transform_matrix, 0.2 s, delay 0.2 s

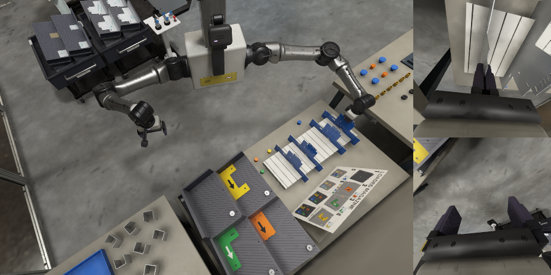R 420 -360 451, 0 0 -100, 0 -100 0, 94. L 383 717 144, 0 -3 -100, 43 -90 3, 1. Base. Camera 962 -119 1385, -45 0 -89, 15 98 -8
right matrix: 1.000 -0.001 0.000 0.420 -0.001 -1.000 0.000 -0.360 0.000 0.000 -1.000 0.451; gripper: 0.094
left matrix: 0.905 0.425 0.005 0.383 0.425 -0.905 -0.027 0.717 -0.007 0.027 -1.000 0.144; gripper: 0.001
base: 0.000 0.000 0.000

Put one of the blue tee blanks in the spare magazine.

left matrix: 0.903 0.429 0.005 0.383 0.429 -0.903 -0.027 0.718 -0.007 0.027 -1.000 0.197; gripper: 0.000
